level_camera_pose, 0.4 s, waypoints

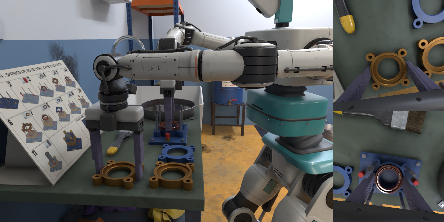R 5 286 855, 0 100 0, 10 0 99, 74. L -126 315 577, 0 100 0, 98 0 -22, 94. Base. Camera 331, -1 27 96, 100 2 0
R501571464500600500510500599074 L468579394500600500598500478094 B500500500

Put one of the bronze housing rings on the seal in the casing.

R501571464501600500509500600089 L468579394500600500597500478084
